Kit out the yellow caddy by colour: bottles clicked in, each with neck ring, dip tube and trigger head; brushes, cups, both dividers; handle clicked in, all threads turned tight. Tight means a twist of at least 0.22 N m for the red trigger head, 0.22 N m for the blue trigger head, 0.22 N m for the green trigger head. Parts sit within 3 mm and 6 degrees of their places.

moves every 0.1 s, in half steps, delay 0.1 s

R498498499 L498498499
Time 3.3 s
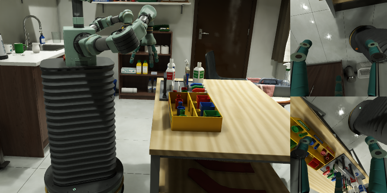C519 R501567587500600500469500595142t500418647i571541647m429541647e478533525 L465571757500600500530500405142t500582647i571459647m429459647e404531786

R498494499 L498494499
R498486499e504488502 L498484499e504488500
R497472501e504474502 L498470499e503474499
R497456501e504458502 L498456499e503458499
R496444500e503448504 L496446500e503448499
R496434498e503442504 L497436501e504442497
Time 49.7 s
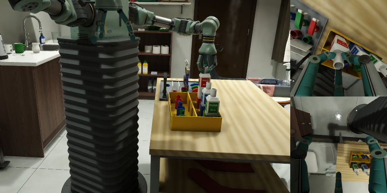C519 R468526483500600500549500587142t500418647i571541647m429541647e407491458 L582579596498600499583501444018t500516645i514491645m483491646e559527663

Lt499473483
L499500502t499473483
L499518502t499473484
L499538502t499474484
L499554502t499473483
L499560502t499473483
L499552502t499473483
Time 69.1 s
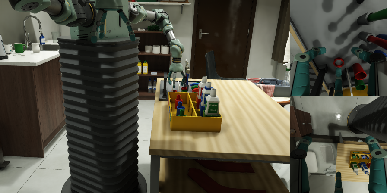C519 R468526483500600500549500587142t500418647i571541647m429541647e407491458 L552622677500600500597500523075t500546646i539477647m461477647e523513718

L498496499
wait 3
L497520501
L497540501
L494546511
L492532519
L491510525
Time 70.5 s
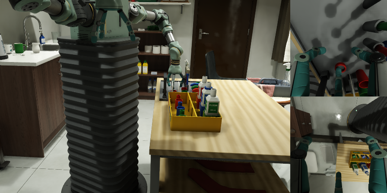C519 R468526483500600500549500587142t500418647i571541647m429541647e407491458 L550625681500600500597500523075t500546646i539477647m461477647e522513718

hold
hold
hold
hold
hold
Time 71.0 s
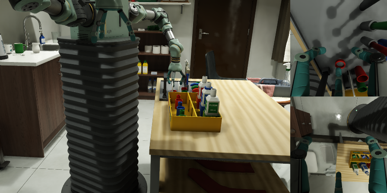C519 R468526483500600500549500587142t500418647i571541647m429541647e407491458 L551622681500600501597500523075t500546646i539477647m461477647e521511719

L498494495505500498500
L500492488512502495500
L501490482517502493500
L502490480517502493500
L503492486514500496500
L501494494
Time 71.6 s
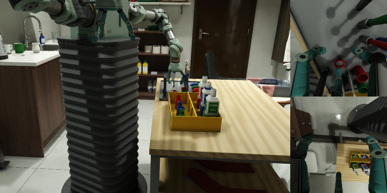C519 R468526483500600500549500587142t500418647i571541647m429541647e407491458 L551621679503600509598495522075t500546646i539477647m461477647e523513718

hold
hold
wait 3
L497500501
hold
hold
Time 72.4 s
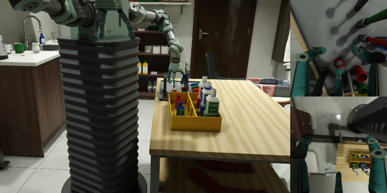C519 R468526483500600500549500587142t500418647i571541647m429541647e407491458 L551620678503599512597494522075t500546646i539477647m461477647e524514717

hold
L497518501
L496538503
L499544511
L500532521
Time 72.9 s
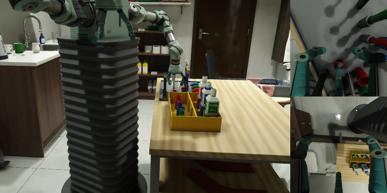C519 R468526483500600500549500587142t500418647i571541647m429541647e407491458 L551624678503599512597494522075t500546646i539477647m461477647e525516716

L502510526
L499492522
L499466515
L497448505
L499454502
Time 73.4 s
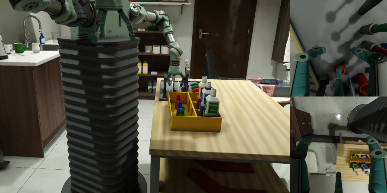C519 R468526483500600500549500587142t500418647i571541647m429541647e407491458 L551625683503599512597494522075t500546646i539477647m461477647e524516717

hold
hold
L498496499
hold
L496498498t500496497i496503496m504502496
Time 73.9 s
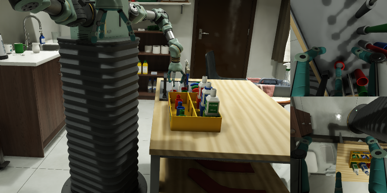C519 R468526483500600500549500587142t500418647i571541647m429541647e407491458 L552620683503599512597494522075t500546646i539477647m461477647e522512718

L495502493498494499500t500491493i490506487m510506487
L492506482494486499500t500488489i490506487m510506487
L489510469491474500500t500491494i499501500m501501500
L488514459488464500500t500494497i495503500m505503500
L485516453487458502500t500502500i499501497m501501497
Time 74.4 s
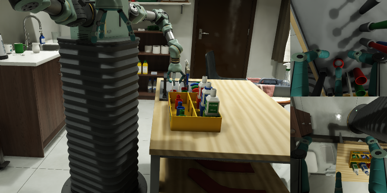C519 R468526483500600500549500587142t500418647i571541647m429541647e407491458 L551622679503600509595495531053t500533637i530482638m469482638e523513718

L485516453486458501500t500501497
L486514458488464500500t500499498i501499500m499500500
L489510469490472501500t500494497i494503498m506503498
L493506480495482502500t500499499i500500499m500500499
Lt500499500i495503497m505503497
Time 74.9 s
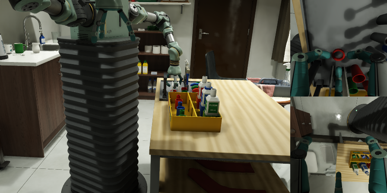C519 R468526483500600500549500587142t500418647i571541647m429541647e407491458 L548625670500600500583500556043t500530634i525485634m475485634e525517716

Lt500503500i503498500m497498500
hold
hold
L499512502i502499500m498499500
L499526502t500496499i497502499m503502499
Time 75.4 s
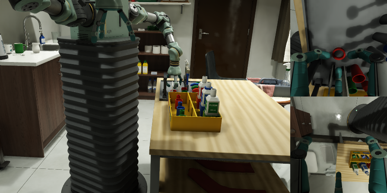C519 R468526483500600500549500587142t500418647i571541647m429541647e407491458 L548625669500600500582500558048t500532634i527484633m473484633e526518715

L497536501t500495499
L498536499
L497526501t500497500i496503500m504503500
L497514501t500493500i496503500m504503500
Lt500494500i496502500m504502500
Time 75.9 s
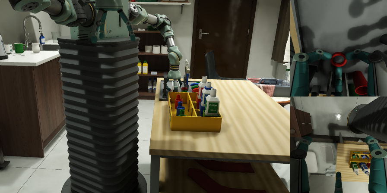C519 R468526483500600500549500587142t500418647i571541647m429541647e407491458 L548633669500600500582500558038t500527633i523487633m477487633e527522713

Lt500499499i498501499m502501499
Lt500496497i493504496m508505496
Lt500492495i488507492m512508492
Lt500491495i487507492m513507492
L500494500
L500470500i488506494
L500440500
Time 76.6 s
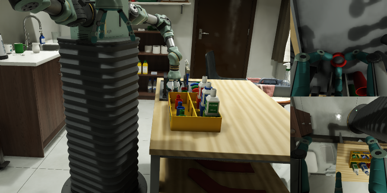C519 R468526483500600500549500587142t500418647i571541647m429541647e407491458 L548633669500600500582500558034t500525632i522488632m478487632e527523713

L500404496
L500380491
L503368481
L510366473
L517372457
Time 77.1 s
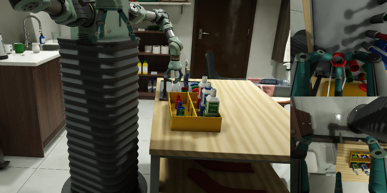C519 R468526483500600500549500587142t500418647i571541647m429541647e407491458 L549614668500600500582500558034t500525632i522488632m479487632e523512718

L523378444
L533392422
L542406402
L550428384
L555450373e599560406
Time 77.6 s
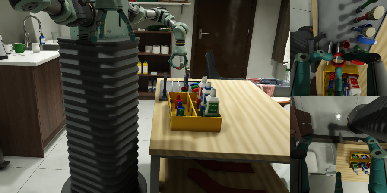C519 R468526483500600500549500587142t500418647i571541647m429541647e407491458 L555589655500600500582500558034t500524632i522488632m479487632e526511716

L558474365e603554390
L559490362
L559500362
L559504362
L559506363
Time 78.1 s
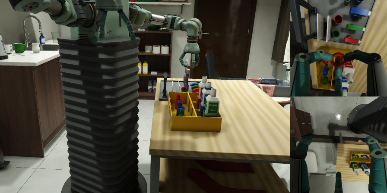C519 R468526483500600500549500587142t500418647i571541647m429541647e407492458 L568583626500600500582500558034t500524632i522488632m479487632e547522693

L556506369
L548506387
L538502409
L522502446
hold
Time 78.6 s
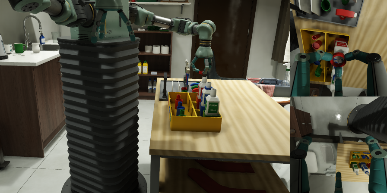C519 R468526483500600500549500587142t500418647i571541647m429541647e407492458 L580584599499600500582500558034t500524632i522488632m479487632e559527666

L501498498i488506493m511507493
hold
hold
hold
hold
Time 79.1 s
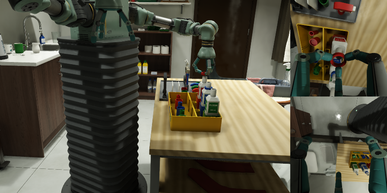C519 R468526483500600500549500587142t500418647i571541647m429541647e407492458 L581585596500600500582500558034t500525632i522487632m478487632e559527663

L501510503
L501524503
L501542503
L499550502
L499548502
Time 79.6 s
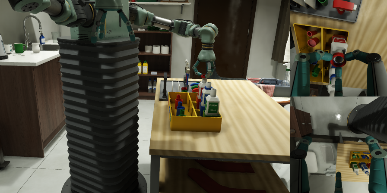C519 R468526483500600500549500587142t500418647i571541647m429541647e407492458 L582589596500600500582500558034t500525632i522487632m478487632e559529663

L498542504
L499524502
hold
L499500502
hold
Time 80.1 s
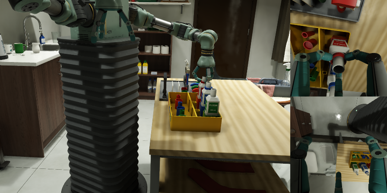C519 R468526483500600500549500587142t500418647i571541647m429541647e407492458 L582596596500600500582500558034t500525632i522488632m478487632e558533662

hold
L498498504t500496498i494503497m506504497
Lt500500501i499500500m501500500
L499496502t500502500i501499500m499499500
L499492502t500503500i502499500m498499500
L499476502t500504500i503498500m497498500
L499456502t500503500i503498500
L499430502t500503500
L497416501
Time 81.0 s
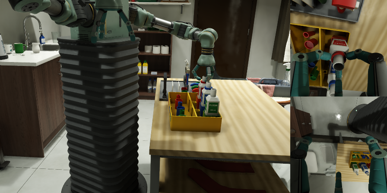C519 R468526483500600500549500587142t500418647i571541647m429541647e407492458 L582593596500600500582500558042t500529633i525485632m475485632e558532663

L497418501i501500500m499500500
L497432501
L499456502
hold
hold
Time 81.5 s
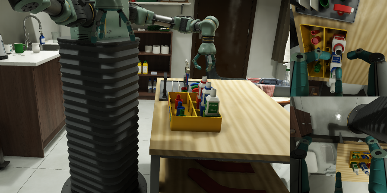C519 R468526483500600500549500587142t500418647i571541647m429541647e407492458 L582578596500600500582500558045t500531633i526485632m474485632e560523663

L498498504
hold
B500501499
B497505489
B493512471
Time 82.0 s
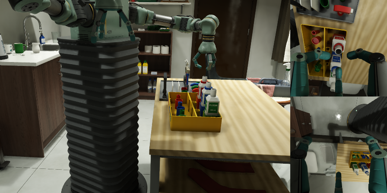C519 R468526483500600500550500587142t500418647i571541647m429541647e407492458 L582578596500600500582500557045t500531633i526485632m474485632e560523663

B489520453
B487525445
B487524446
B489519457
B494511476
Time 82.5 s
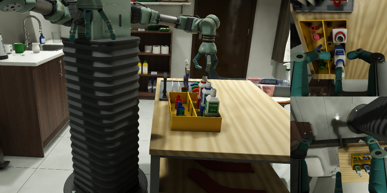C519 R448525492500600500563500578142t500418647i571541647m429541647e387492475 L580577585500600500590500543045t500531633i526485632m473485632e569523655

hold
hold
L496498491
hold
hold
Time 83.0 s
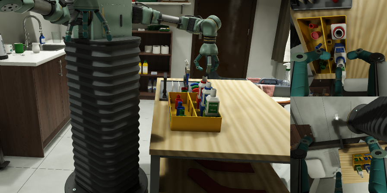C519 R447526491500600501565500576142t500418647i571541647m429541647e382492480 L580578581500600500591500541045t500531633i526485632m473485632e571523652

hold
hold
hold
hold
hold
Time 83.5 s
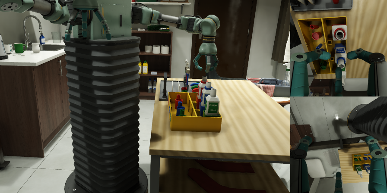C519 R446526493500600500565500576142t500418647i571541647m429541647e382492480 L580578583500600500591500541045t500531633i526485632m473485632e571523652

hold
L501492528t500502501i502498502m498498502
L507492558t500505507i510494512m490494512
L514500596t500514514i513493514m487493514
L517514619500498500500
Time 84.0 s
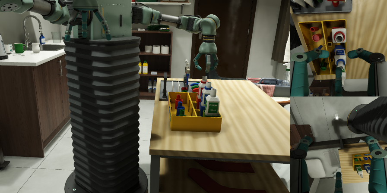C519 R446526492500600500565500576142t500418647i571541647m429541647e382492480 L580577587500600500591500541058t500535637i533481640m467481640e571522656

L519526636i504498504m496498504
L520534643
L520538647500498500500
L522540648
L520542647500498500500
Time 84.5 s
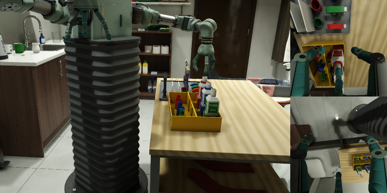C519 R446526493500600500565500576142t500418647i571541647m429541647e382492480 L585584617500600500591500542075t500545647i540477647m460477647e565522681

L520542647
L520544647500498500500
L520544647
L520546647500498500500
L521544646
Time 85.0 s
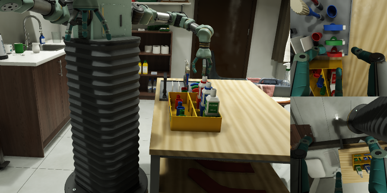C519 R446526493500600500565500576142t500418647i571541647m429541647e382492480 L589594648500600500590500543075t500545647i540477647m460477647e553516704

L521544646500498500500
L521544646
L518546647
L521546646501498498500
L521546646
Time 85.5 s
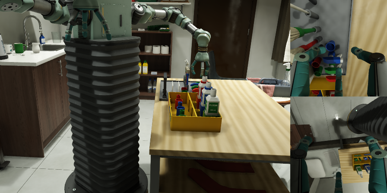C519 R446526493500600500565500576142t500418647i571541647m429541647e382492480 L594604680499600499590501544075t500545647i540477647m460477647e545509714

L521544646501498498500
L518544647
L519544645500498500500
L519546645
L520544639501498498500
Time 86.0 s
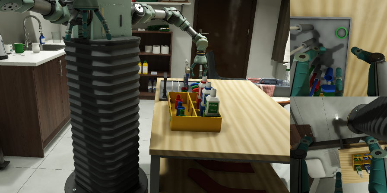C519 R446526493500600500565500576142t500418647i571541647m429541647e382492480 L598615712499600499589501546075t500545647i540477647m460477647e544510715

L517536623
L513528598
L507514558
L501504528
hold
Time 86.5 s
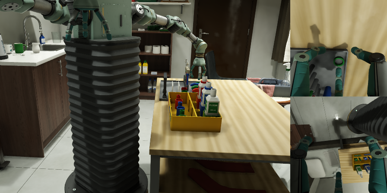C519 R447526493500600500565500576142t500418647i571541647m429541647e382492480 L601622733500600499589500546075t500545647i540477647m460477647e547524708

L497496501
hold
L498500499
L498518499
L496538500
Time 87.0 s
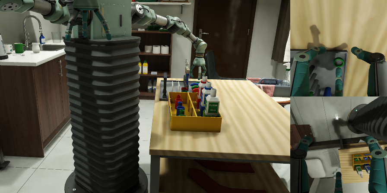C519 R446526493500600500565500576142t500418647i571541647m429541647e382492480 L601622734500600500589500546075t500545647i540477647m460477647e548525708

L486540497
L476528494
L474506493
L476488494
L484464496
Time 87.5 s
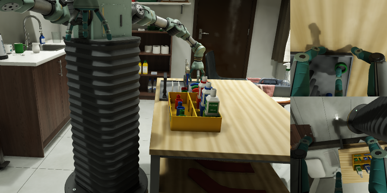C519 R447526493500600500565500576142t500418647i571541647m429541647e382492480 L598629733500600500589500546075t500545647i540477647m460477647e547529707

L489448499
L496454500
L497472501
L498490499
hold
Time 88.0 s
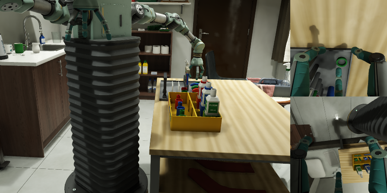C519 R446526493500600500565500576142t500418647i571541647m429541647e382492480 L597622732500600500589500546075t500545647i540477647m460477647e545519712

hold
L499500493501492498500t500496496i496502497m504502497
L500500484500484496500t500491492i489506488m511506488
L502504471502472492500t500489488i490506487m511506487
L503504465502464488500t500492495i498501500m502501500
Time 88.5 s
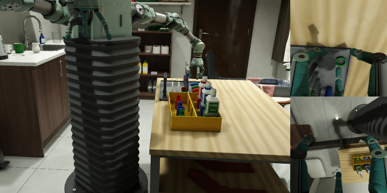C519 R447526493500600500565500576142t500418647i571541647m429541647e382492480 L598622731501600500586499551058t500538641i531482639m469482640e545519712

L504508459500458487500t500494498i495503500m505503500
L504506459500458487500t500501500i499501496m501500496
L504506463500464488500t500501497i498501494m501500494
L503504470500472491500t500500498i502499500m498499500
L501502482499482493500t500495497i495503499m505503499
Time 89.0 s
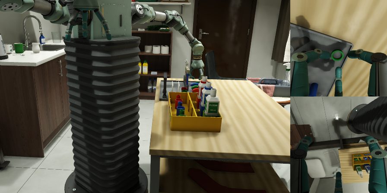C519 R447526493500600500565500576142t500418647i571541647m429541647e382492480 L599624723510599503568491573049t500533635i528484634m472484634e544515713

Lt500499499i500500499m501500500
Lt500498500i495503496m505503496
Lt500503500i503498499m497499499
Lt500502499
L497498501i503498501
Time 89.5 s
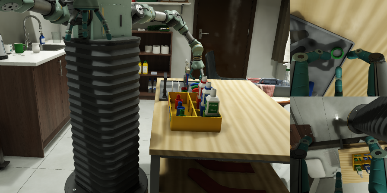C519 R447526493500600500565500576142t500418647i571541647m429541647e382492480 L600625721512599503563490577045t500532634i526485632m474485633e544515714

L497510501
L497524501t500496500i496502500m503501500
L497536501t500495499m504502499
L497538501
L497526501t500497500i495503500m505503500
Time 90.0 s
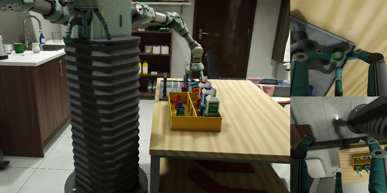C519 R447526493500600500565500576142t500418647i571541647m429541647e382492480 L600629722512599503563490577042t500529633i525486633m475486633e545518712

L497514501t500494500i495503500
Lt500494500i495503500m504502500
Lt500501500i499500500m501500500
Lt500498498i495504497m506504497
Lt500494495i490506493m511506493
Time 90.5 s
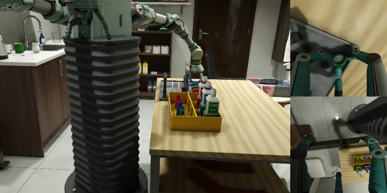C519 R446526493500600500565500576142t500418647i571541647m429541647e382492480 L599632722512599503563490577035t500526633i521487633m478487633e546521711

Lt500490495i487508492m513508492
L497492501i488507492
L498466499
L497434494
L496398477500500500500
L492378457
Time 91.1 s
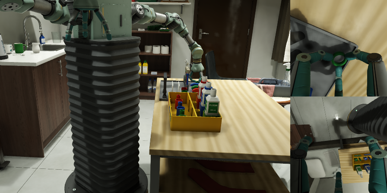C519 R447526493500600500565500576142t500418647i571541647m429541647e382492480 L599628721512599504563490577033t500526633i520488632m479488632e545517713

L488376430e465418535
L486386408
L485404389
L485418378
L482430365
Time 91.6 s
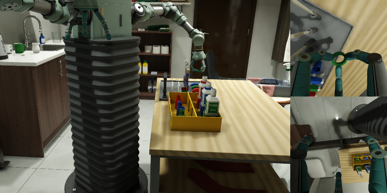C519 R446526493500600500565500576142t500418647i571541647m429541647e382492480 L598604706512599504563489577033t500526633i520488632m478488632e538501719

L482438353
L480446348
L479452343
L479460343
L479466343
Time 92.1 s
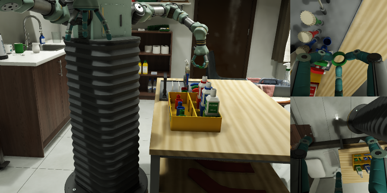C519 R447526493500600500565500576142t500418647i571541647m429541647e382492480 L594591675512599504563489577033t500526633i520488632m478488632e541502717

L480470341
L478474340
L479478338
L478480340e570566381
L476482339t500489494i489508493m512507493
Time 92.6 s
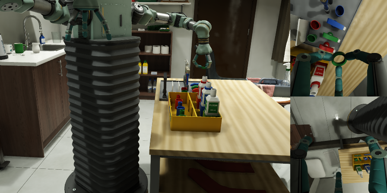C519 R447526493500600500565500576142t500418647i571541647m429541647e382492480 L591585640512599504563490577033t500526633i520488632m478488632e554519702

L476482339
L477484337
L479486338e545516347
L479486338e538494343
L478486340e529478343
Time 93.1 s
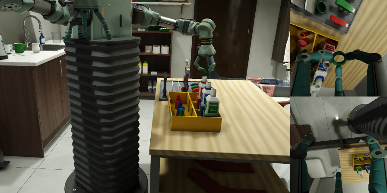C519 R446526493500600500565500576142t500418647i571541647m429541647e382492480 L587582605512599504563490577033t500526633i520489632m478488632e567528672

L478488340e517474343
L478490340e504478338
L480492341e491476336
L480492341e477480337
L480496341e462484336
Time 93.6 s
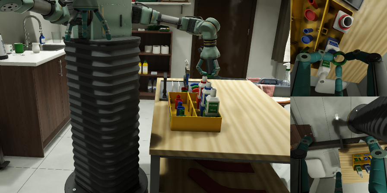C519 R446526493500600500565500576142t500418647i571541647m429541647e382492480 L583580569512599504563489577033t500526633i520489632m478488632e571523637

L479502347
L481514371
L485522406e450500395
L494520449e467498439
Le484498471
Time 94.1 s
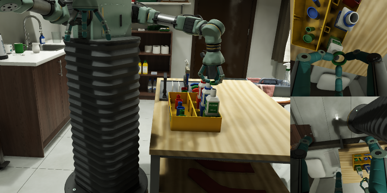C519 R446526492500600500565500576142t500418647i571541647m429541647e382492480 L579582538511599504563489577033t500526633i520489632m478488632e561521606

L500500500
hold
hold
hold
hold
